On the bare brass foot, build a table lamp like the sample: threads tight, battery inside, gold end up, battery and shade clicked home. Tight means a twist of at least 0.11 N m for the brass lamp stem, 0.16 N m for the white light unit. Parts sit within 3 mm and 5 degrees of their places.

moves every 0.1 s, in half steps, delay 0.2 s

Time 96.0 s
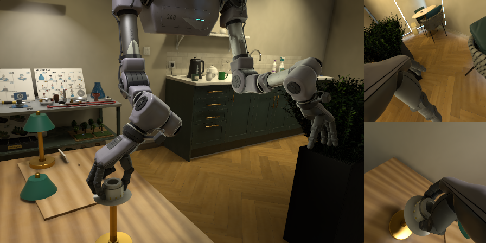C516 R461593406500600498412500453041t505517623i523573625m505575624r488543556l472540551e459541498 L616573460505598481414494450096t515512623i526395624m505394625r484394622l460398603e566536535

hold
R499510506502502500500t513547482i498478494m500477492l500501500
R500500500500500500500t505521496i499491498m500490497
R500498500t500499500i500499500m500499500l500499500
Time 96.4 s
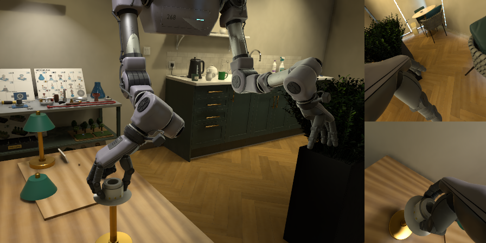C516 R461593406500600499408499460041t504517623i523572625m505575624r488543556l472540551e461540495 L616573460505598481414494450096t515512623i526395624m505394625r484394622l460398603e566536535

R500498500i500501500m500499500l500499500
R500496500m500500499
R500496500t501501500i500501500m500500499
R500496500t501499500i500502500m500502500
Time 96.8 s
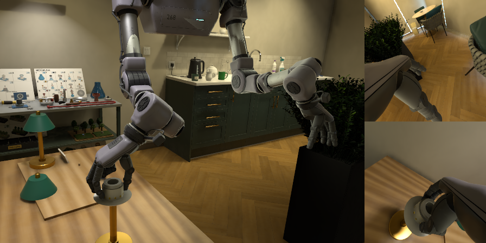C516 R461593406500600499409499460046t504514623i523574625m505576625r488543556l472539551e461540495 L616573460505598481414494450096t515512623i526395624m505394625r484394622l460398603e566536535

R500494500t503495500i501506500m500506500r500499502l500500502
R500480500t508492500i501510500m500511500r500498506l500499504
R498464502t511503501i500498500m500499501r500497510l501498508
R494454520501494504500t508506501i500495500m500496501
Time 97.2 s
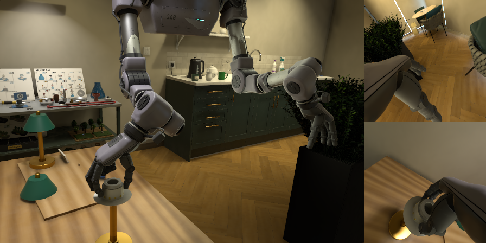C516 R461591406500600499408499460053t506512623i523579625m505581624r488543557l472539552e461540495 L616573460505598481414494450096t515512623i526395624m505394625r484394622l460398603e566536535

R487456542500486508500t504505501i500495500m500491501
R479476572501476512500t501505500i500496500m500496500
R472498590501470514500t500504500m500495500
R469514601503466516500
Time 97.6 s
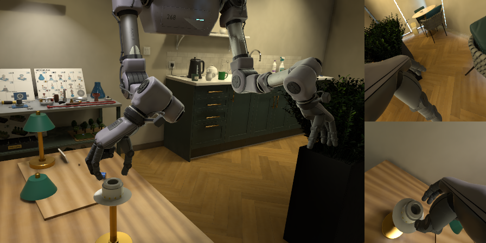C516 R459582412496600498412496454047t515515624i523576625m505577626r489540566l473537559e460541500 L616573460504598481414494450096t515512623i526395624m505394625r484394622l460398603e566536535

R469524603504464518500t500503500i500499500m500497499
R469532601504466518500t501512498i500494499m500493498r500500498l500501498
R470536597506466517500t500501500i500500501m500501500r500500501l500501500
R469538595506466517500i500502501m500502501r500500501l500500501
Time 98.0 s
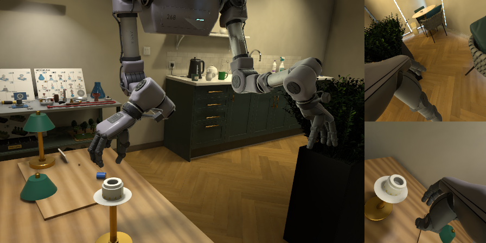C516 R452585433484599498427487433039t515519624i523573625m505573625r489540566l473537559e455543525 L616573460504598482414494450096t515512623i526395624m505394625r484394622l460398603e566536535

R471542592506468517500r500500501
R471546592508468517500
R473548592510468516500
R471550592510468516500
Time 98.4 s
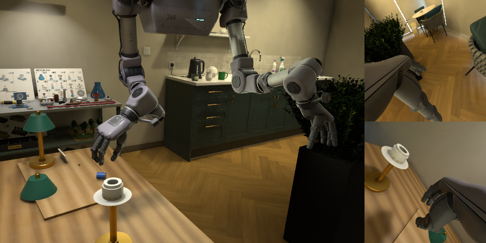C516 R446593453472596497448482417038t515520624i523574626m505574625r489540566l473538560e448537549 L616573461504598482414494449096t515512623i526395624m505394625r484394622l460398603e566536535

R472550588510468516500
R472554588512468516500
R473556586514470515500
R473556584514470517500
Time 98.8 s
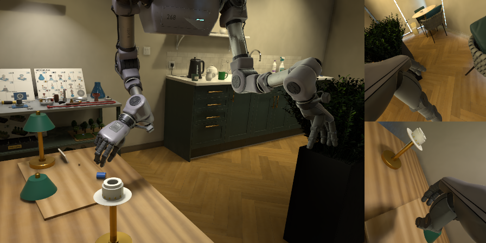C516 R439603473460592496472484405039t515520624i523574626m505574625r489540566l473538560e441529565 L616573460505598482414494450096t515512623i526395624m505394625r484394622l460398603e566536535

R473558584516470517500
R476556577516474515500
R479550564513478512500
R484540548510482510500
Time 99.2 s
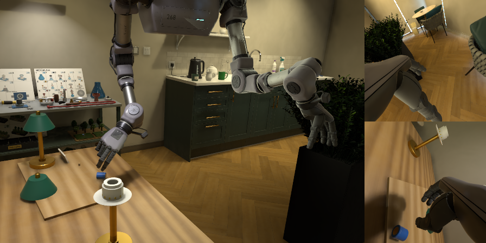C516 R433615491449586496496493400039t515520624i523574626m505574625r489540566l473538560e433522572 L616573461505598482414494449096t515512623i526395624m505394625r484394622l460398603e566536535

R489526533508488507500
R497512515
R499504504502498500500
hold
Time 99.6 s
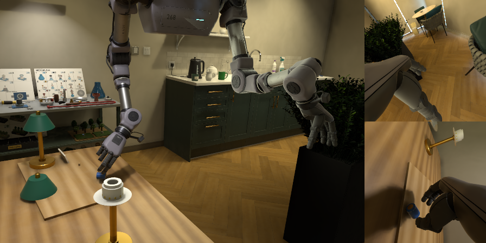C516 R430623501444583495508500400039t515520624i523574626m505574625r489540566l473538560e430521573 L616573460505598482414494450096t515512623i526395624m505394625r484394622l460398603e566536535

hold
R502512498
R501524496
R501524496
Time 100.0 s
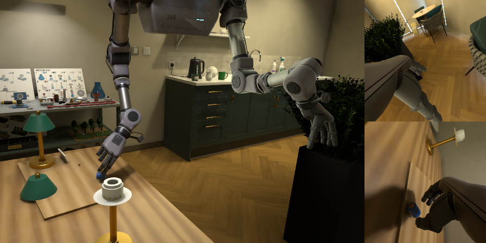C516 R430623501444583495508500400039t515520624i523574626m505574625r489540566l473538560e429521573 L616573460505598481414494450096t515512623i526395624m505394625r484394622l460398603e566536535

R500518500
R500518500
R500518500t500502500i500497499m500498500
R500516500t500503500
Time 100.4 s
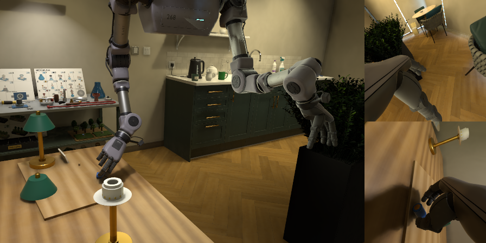C516 R430629500444583495508500400039t515520624i523574626m505574625r489540566l473538560e430524569 L616573460505598482414495450096t515512623i526395624m505394625r484394622l460398603e566536535

R500510500t501512498i499493498m500494498r500500498l500500498
Rt500501500i500499500m500498500r500500499l500500499
R500502502t500507499i500497500m500496499r500500499l500500499
Rt499495501i500502501m500502501r500500501l500500501
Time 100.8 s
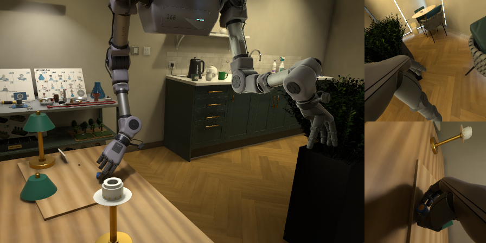C516 R430631500444583495508500400028t516527623i522569624m505570624r489540565l473538559e430525567 L616573460505598481414494450096t515512623i526395624m505394625r484394622l460398603e566536535

Ri500503501
hold
Rt500501500i500500501m500498500
Rt500505500i500496500m500495500
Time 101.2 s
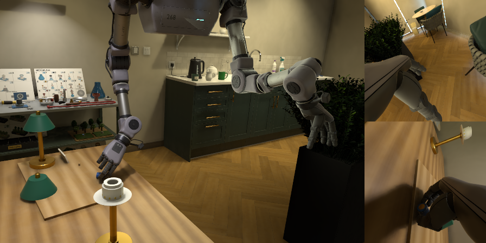C516 R430631500444583495508500400032t515523624i522569625m505571625r489540566l473538560e430525568 L616573460505598481414494450096t515512623i526395624m505394625r484394622l460398603e566536535

Rm500495500
Rt500504500i500495500m500495500
Rt500504500i500495500m500495500
Rt500499500m500495500
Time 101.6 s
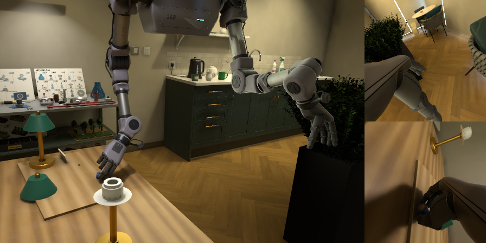C516 R430631500444583495508500400024t515527624i522567625m505566625r489540566l473538560e430525567 L616573460505598481414494450096t515512623i526395624m505394625r484394622l460398603e566536535

Rt500503499i500498499m500499499
Rt501509497i500496498m500497498r500500498l500500498
Rt502516495i500494498m500495497r500500497
Rt502516496i499492498m500493497l500500497
